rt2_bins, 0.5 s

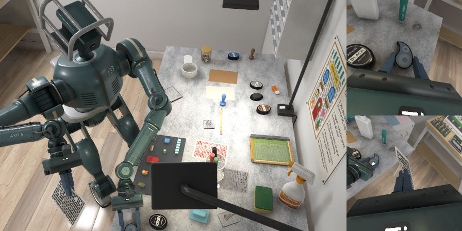R 471 -318 224, 73 -27 -63, 8 -88 47, 0. L 609 -206 19, 71 -41 -57, -50 -86 0, 46. Base. Camera 1053 -345 1086, -54 42 -73, 63 78 -2

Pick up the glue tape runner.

0 143 130 133 128 128 92 254 128 128 150 129 128 128 170 128 128 128
